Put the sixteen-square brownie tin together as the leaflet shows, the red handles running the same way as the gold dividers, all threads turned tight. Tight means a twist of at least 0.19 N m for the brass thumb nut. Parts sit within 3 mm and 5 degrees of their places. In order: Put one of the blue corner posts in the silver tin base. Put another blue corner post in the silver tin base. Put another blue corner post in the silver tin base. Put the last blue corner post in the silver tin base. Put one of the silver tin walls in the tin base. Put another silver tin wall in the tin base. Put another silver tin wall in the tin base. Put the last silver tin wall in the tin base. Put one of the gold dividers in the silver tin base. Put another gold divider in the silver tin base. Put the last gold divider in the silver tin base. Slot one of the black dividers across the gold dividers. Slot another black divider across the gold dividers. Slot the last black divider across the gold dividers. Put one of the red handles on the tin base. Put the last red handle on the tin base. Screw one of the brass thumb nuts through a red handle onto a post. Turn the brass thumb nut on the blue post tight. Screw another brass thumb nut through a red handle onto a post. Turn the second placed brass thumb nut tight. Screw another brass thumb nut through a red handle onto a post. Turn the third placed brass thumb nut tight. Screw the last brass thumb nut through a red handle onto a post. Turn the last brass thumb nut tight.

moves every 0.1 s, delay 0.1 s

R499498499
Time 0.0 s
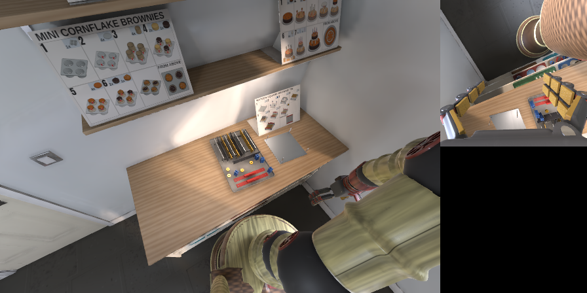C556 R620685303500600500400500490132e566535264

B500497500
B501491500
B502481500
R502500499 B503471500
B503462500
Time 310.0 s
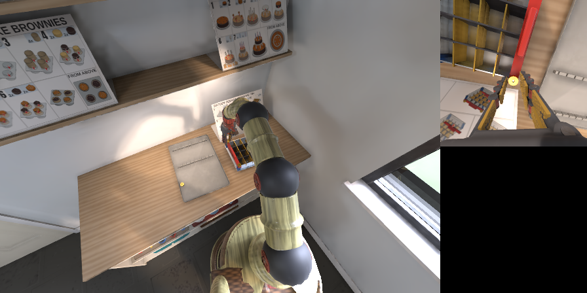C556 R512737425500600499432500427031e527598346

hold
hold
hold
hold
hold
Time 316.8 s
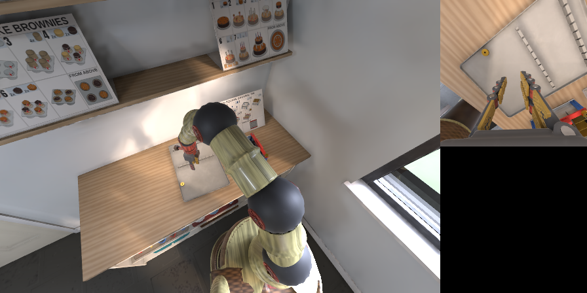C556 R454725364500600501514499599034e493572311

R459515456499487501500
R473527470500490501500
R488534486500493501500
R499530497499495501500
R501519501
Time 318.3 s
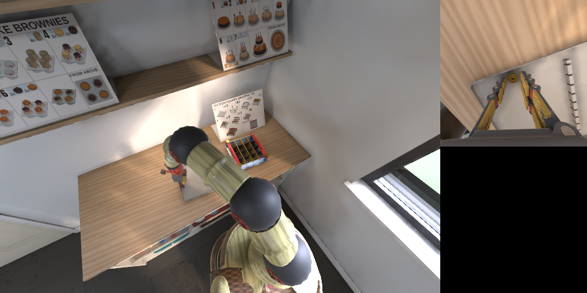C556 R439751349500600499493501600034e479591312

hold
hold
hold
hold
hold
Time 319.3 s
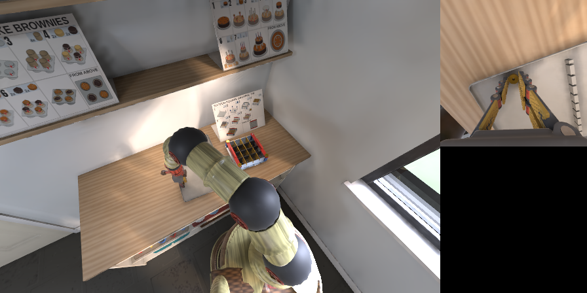C556 R439749348500600500493500600023e480587310

R502462499
R501459499500498500500
R504460502499494500500
R519466514499484500500
R536473527499473499500
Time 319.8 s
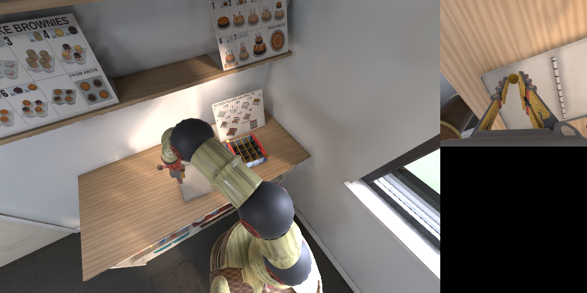C556 R440730350499600500486500599023e487573307

R550484537500463500500
R555492541500457500500
R554498540500454499500
R550498538501453499500
R547498535501453499500
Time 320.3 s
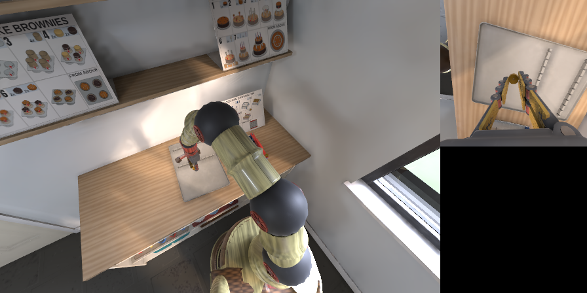C556 R464724369499600499425500566023e502571317

R546498533501452499500
R544498532501452499500
R543499532501452500500
R542498531500452500500
R541498531501452500500
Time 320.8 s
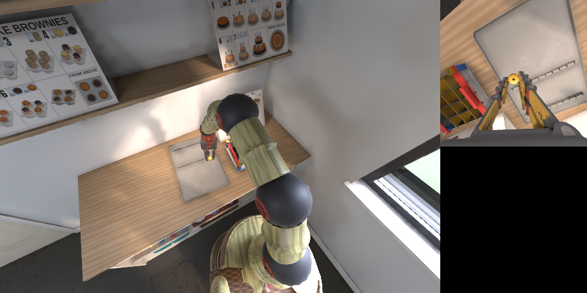C556 R487725386499600499401499486023e515573326

R541498530501452499500
R541499529501452499500
R541498530501453499500
R541498531500453500500
R542498531500452500500
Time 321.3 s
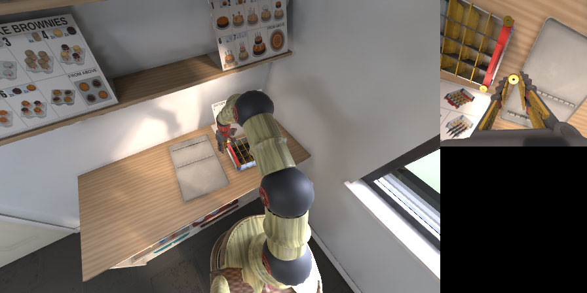C556 R508724402500600499446500416023e526578334

R542498531501452500500
R543498532501452500500
R545498533501453500500
R547498535501453500500
R550498537501453500500
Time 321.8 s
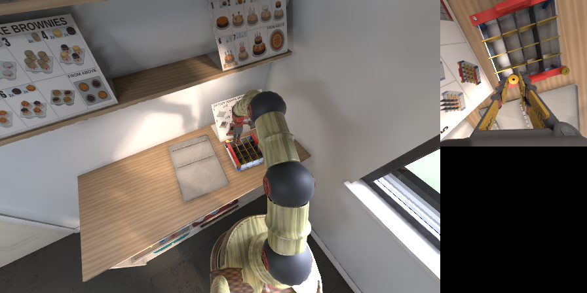C556 R530725420500600499529499404023e539586342

R553499539501453500500
R554502540501456500500
R548509535501464499500
R538514528501473499500
R522515516502482499500
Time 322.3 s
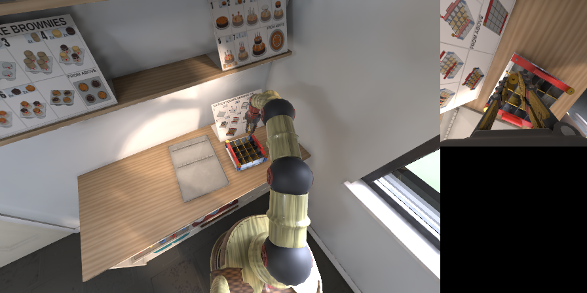C556 R555728439500600499586499449023e551603350

R509512507502489500500
R501506500
hold
hold
hold
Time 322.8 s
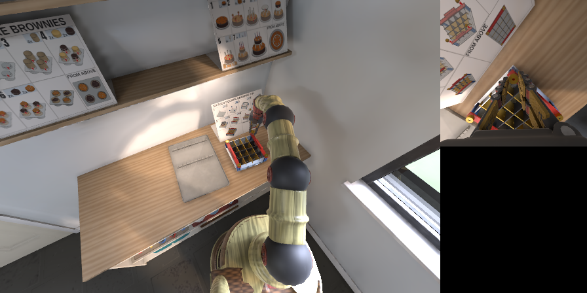C556 R560732442500600500592500462023e553607351

hold
hold
R499498498
R498498498
hold
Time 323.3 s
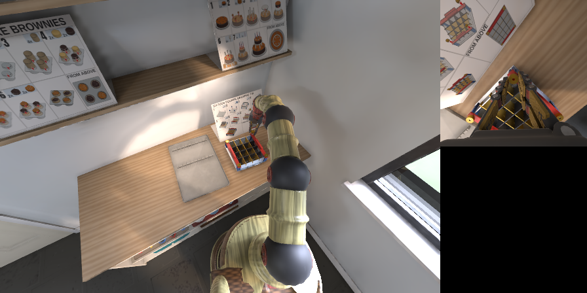C556 R560733442500600500592500462023e553607351

hold
hold
R500499498
R500501498
R500502498
R499503498
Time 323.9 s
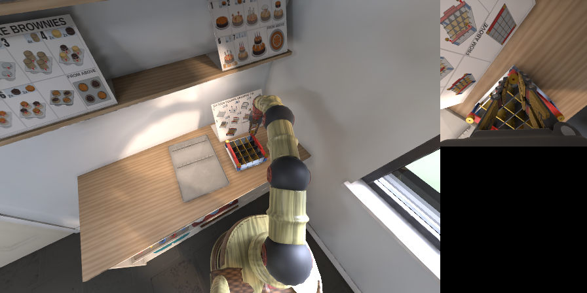C556 R559734442500600500592500462023e553608352

R499502499
R500501499
R500499499
hold
R499499497
hold
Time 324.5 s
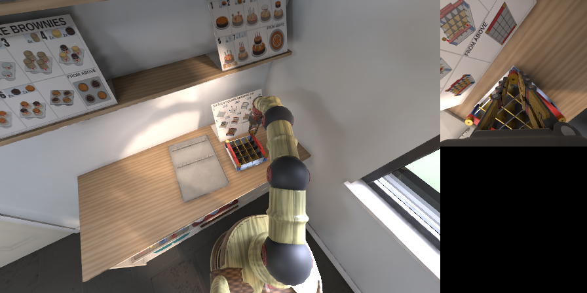C556 R559735442500600500592500462023e553608352

R500500497
R501500498
hold
R501500499
R501501499
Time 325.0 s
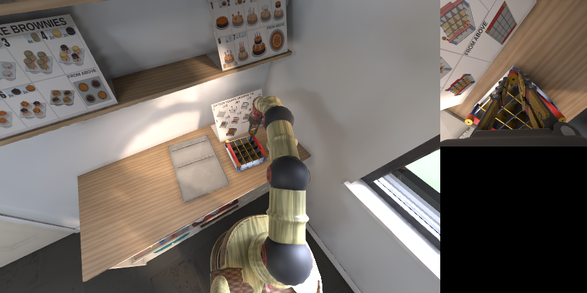C556 R559735442500600500592500462023e553608352

R501503499
R500505498
R500498499
R500498498
hold
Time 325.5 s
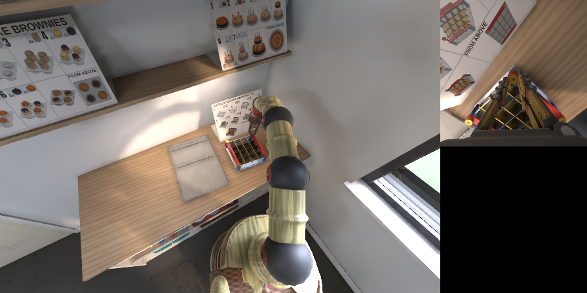C556 R559735443500600500592500462023e553609352

hold
hold
hold
hold
R501499498
hold
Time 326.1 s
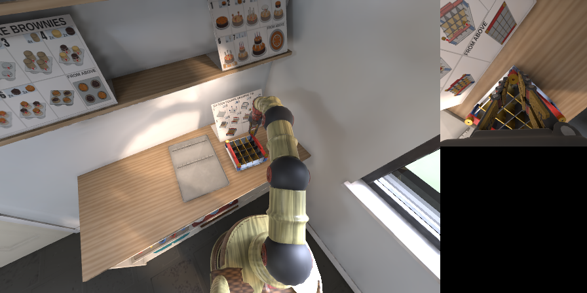C556 R559735442500600500592500462023e553608352

R501500498
hold
R500499498
R500499498
hold
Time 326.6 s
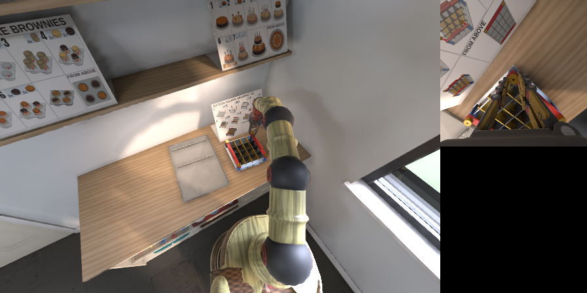C556 R560735442500600500592500462023e553609352

R501500498
hold
R500500499
R500500499
R500500499
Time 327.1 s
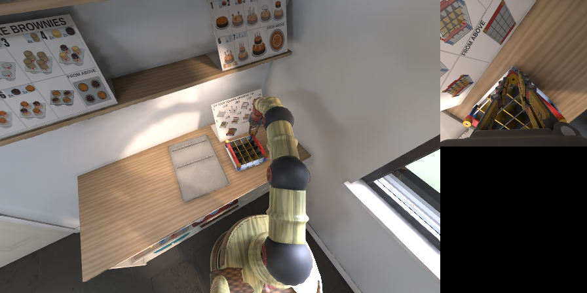C556 R560736442500600500592500462023e553610352

R500499498
hold
hold
R499498499500524500500
R497498500500549500500
R497498501500560500500
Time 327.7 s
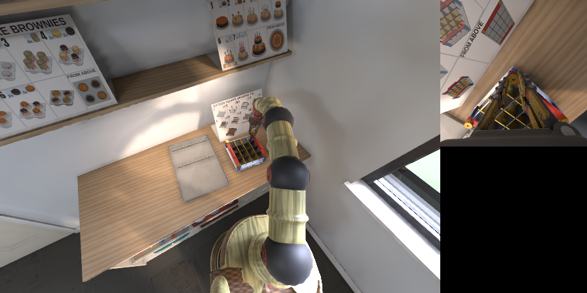C556 R560737442500600500581500442023e553610352

R497498501500560500500
R498498502500560500500
R499498502500561500500
R499498502500561500500
R500498502500561500500
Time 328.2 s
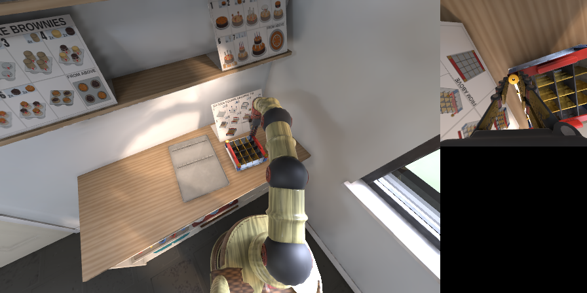C556 R559737443500600500486500401023e553612353

R500498502501560500500
R501498502501560500500
R501498501501561500500
R502498501501561500500
R502498500501561500500
